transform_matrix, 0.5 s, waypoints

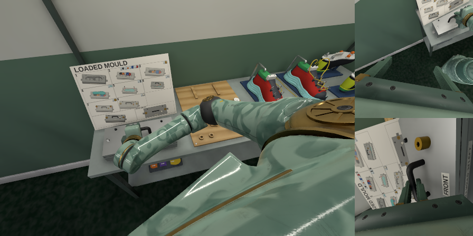R 479 -112 81, 75 -37 -54, -49 23 -84, 14. L 366 324 398, 53 -20 -83, -77 -53 -36, 110. Base. Head -37 52. Camera 110 -45 590, 49 -37 -79, -60 -80 0
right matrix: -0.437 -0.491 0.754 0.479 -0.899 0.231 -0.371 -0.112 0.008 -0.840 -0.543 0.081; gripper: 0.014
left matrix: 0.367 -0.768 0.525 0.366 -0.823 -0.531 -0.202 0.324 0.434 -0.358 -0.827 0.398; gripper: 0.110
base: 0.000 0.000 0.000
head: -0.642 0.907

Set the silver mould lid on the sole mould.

right matrix: -0.437 -0.495 0.751 0.478 -0.899 0.229 -0.373 -0.112 0.013 -0.838 -0.545 0.077; gripper: 0.030
left matrix: 0.366 -0.767 0.527 0.365 -0.823 -0.531 -0.202 0.324 0.435 -0.360 -0.825 0.399
base: 0.000 0.000 0.001
